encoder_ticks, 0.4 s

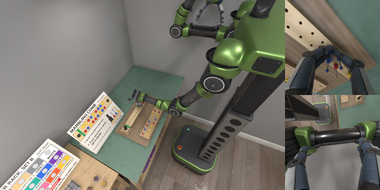R joints 0 78 130 0 112 0, 260 -219 1525, 0 0 -100, 100 0 0, 126, tips 0 -75 146, 12 74 147, -12 74 147. L joints 1 18 69 31 -61 126, 627 184 847, 0 1 -100, 72 -70 -1, 1, tips 0 10 145, 12 -8 146, -12 -9 146. Torso joints 726. Base. Camera 77 759 1898, 42 -50 -76, -83 -55 -9
2044,2940,3525,2046,3320,2051,126,0,-75,146,12,74,147,-12,74,147,2062,2256,2837,2403,1353,3476,1,0,10,145,12,-8,146,-12,-9,146,726,0,0,2048

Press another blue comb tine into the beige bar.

2044,2941,3526,2046,3319,2051,126,0,-75,146,12,74,147,-12,74,147,2063,2252,2858,2398,1339,3486,5,0,13,145,12,-11,146,-12,-12,146,726,0,0,2048
